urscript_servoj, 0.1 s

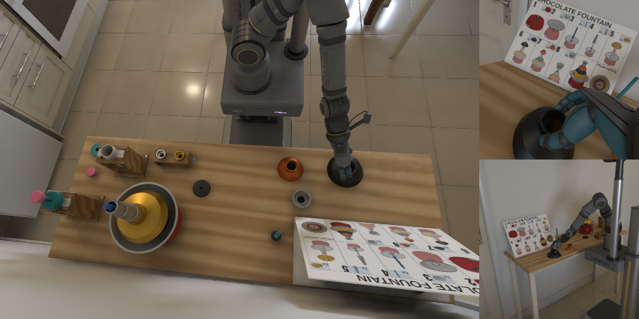R joints 87 -29 137 128 41 -11 31, 375 328 42, 9 41 -91, 99 -10 5, 46, tips 13 7 105, 18 65 105, 3 67 106. Torso joints 524. Base. Camera 642 74 823, -33 -11 -94, -8 99 -8
servoj([1.5271, -0.5127, 2.3970, 2.2307, 0.7216, -0.1937, 0.5410])
rq_move(109)
set_thumb([0.013, 0.007, 0.105])
set_index([0.018, 0.065, 0.105])
set_middle([0.003, 0.067, 0.106])
set_torso([0.524])
set_base([0.000, 0.000, 0.0000])

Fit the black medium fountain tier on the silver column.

servoj([1.4932, -0.4777, 2.3433, 2.2456, 0.7263, -0.1688, 0.5114])
rq_move(164)
set_thumb([0.013, 0.023, 0.103])
set_index([0.018, 0.060, 0.104])
set_middle([0.004, 0.065, 0.105])
set_base([0.000, 0.000, -0.0004])
